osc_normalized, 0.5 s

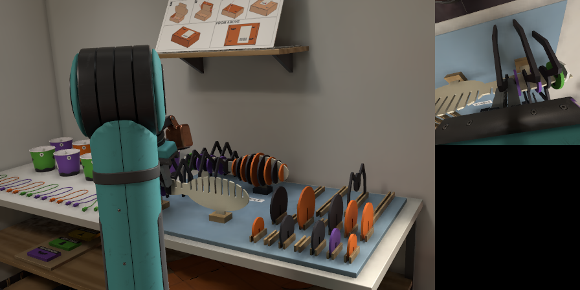R 566 383 102, 31 1 -95, -3 100 0, 4. Camera -346 -433 475, 80 56 -22, 56 -83 -6

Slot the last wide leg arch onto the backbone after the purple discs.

[-0.002, -0.009, -0.002, 0.000, 0.000, 0.000, 1.00]
